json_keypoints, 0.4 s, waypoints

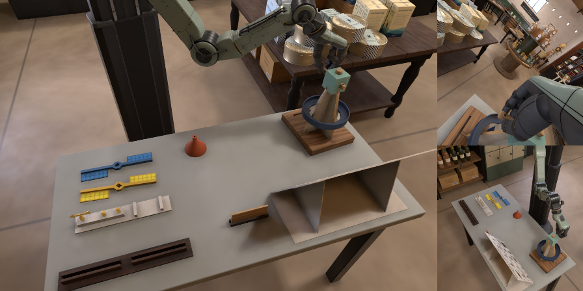R 469 539 274, 14 2 -99, 23 97 6, 11, tips 19 40 148, 31 69 151, 8 71 150, -13 51 68. Camera 1079 -274 876, -58 35 -74, 51 86 0
{"arm": {"points": [452.3, 536.1, 392.4, 465.9, 524.1, 272.8, 472.8, 553.9, 274.5], "thumb": [19.1, 40.4, 148.5], "index": [30.8, 69.2, 150.8], "middle": [8.2, 71.1, 149.6], "ring": [-13.3, 51.4, 67.5]}}

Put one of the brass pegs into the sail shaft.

{"arm": {"points": [452.4, 536.1, 392.4, 464.2, 516.9, 272.3, 474.5, 561.2, 274.9], "thumb": [19.1, 33.4, 148.5], "index": [30.8, 77.8, 149.7], "middle": [8.2, 78.1, 149.6], "ring": [-13.3, 48.0, 76.2]}}
